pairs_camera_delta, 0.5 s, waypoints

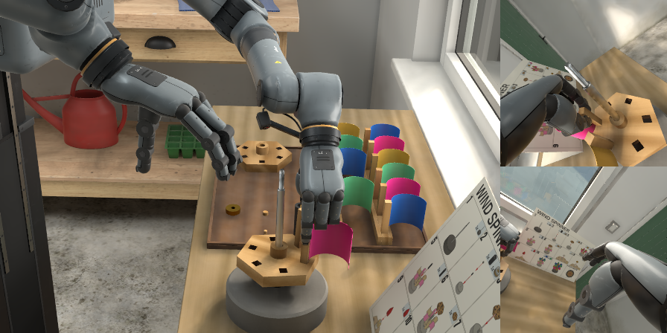R -78 -6 938, 19 90 40, 94 -4 -35, 96, tips 17 -13 122, 29 106 123, 6 107 125, -18 107 121. L 94 104 1210, -4 92 38, -8 -38 92, 0, tips 16 -36 123, 24 -57 125, 6 -45 63, -14 -43 57. Base. Camera 812, 2 -88 -47

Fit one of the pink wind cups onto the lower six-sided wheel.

R: position x=+0 y=+0 z=+0 thumb thumb_x=+0 thumb_y=+0 thumb_z=+0 index index_x=+0 index_y=+0 index_z=+0 middle middle_x=+0 middle_y=+0 middle_z=+0 ring ring_x=+0 ring_y=+0 ring_z=+0 | L: position x=+2 y=-7 z=+14 rotation rx=+0.2 ry=-17.7 rz=-9.6 thumb thumb_x=+5 thumb_y=-17 thumb_z=-6 index index_x=-1 index_y=+17 index_z=-7 middle middle_x=+0 middle_y=+0 middle_z=+0 ring ring_x=+0 ring_y=+0 ring_z=+0 | base forward=+0 left=+0 turn_left=+0.0
